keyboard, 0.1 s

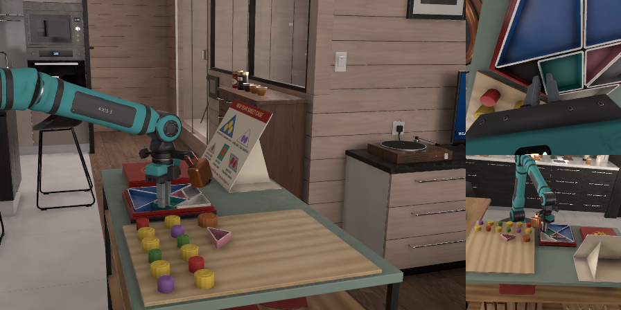R -194 470 1406, 0 100 0, 46 0 89, 14. Camera 512, 0 23 97, 100 -1 0

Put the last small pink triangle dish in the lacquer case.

> d7 r13 s12 e3
